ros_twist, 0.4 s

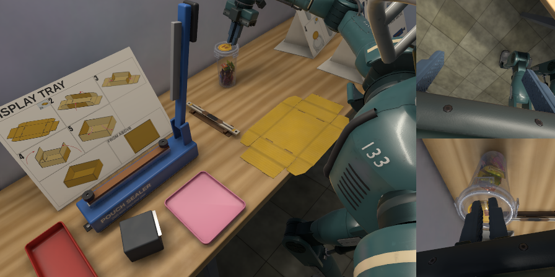R 489 -544 175, 30 17 -94, -88 42 -20, 10. L 348 423 169, 0 0 -100, 0 -100 0, 110. Base. Camera 244 371 630, 28 -65 -71, -95 -30 -9

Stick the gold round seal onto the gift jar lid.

right_twist: {linear: {x: 0.007, y: 0.012, z: 0.040}, angular: {x: -0.10, y: 0.17, z: -0.02}}
right_gripper: {position: 0.010}
left_twist: {linear: {x: 0.000, y: 0.000, z: 0.000}, angular: {x: 0.00, y: 0.00, z: 0.00}}
left_gripper: {position: 0.110}
cmd_vel: {linear: {x: 0.000, y: 0.000}, angular: {z: 0.000}}
